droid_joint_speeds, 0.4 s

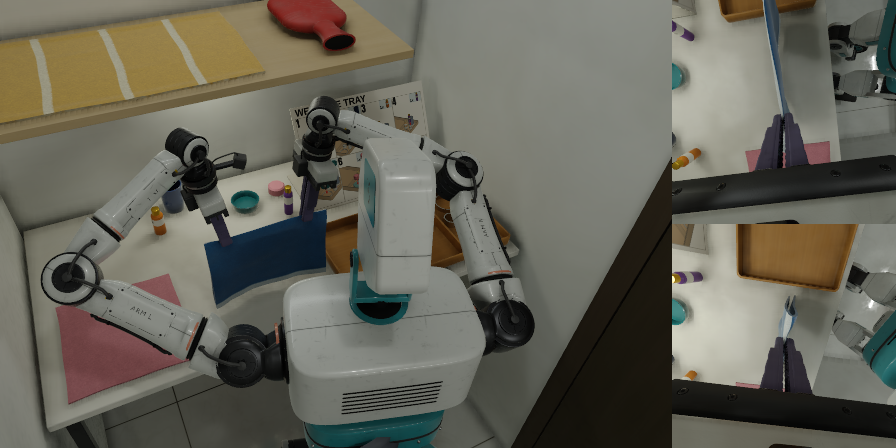R joints 116 -1 -81 66 -65 101 -33, 422 86 221, -3 14 -99, -96 -29 -1, 4. L joints 141 63 -107 109 -54 101 -24, 366 271 221, 6 -16 -99, -96 -29 -1, 5. Torso joints 217. Base. Camera -515 192 1085, 71 -13 -69, -15 -99 3

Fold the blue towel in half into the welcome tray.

[0.13, 0.46, 0.00, 0.38, 0.19, 0.10, 0.00, 1.00, 0.11, -0.41, 0.05, -0.04, 0.27, -0.16, 0.35, 0.95, -0.001, 0.000, 0.000, 0.000]
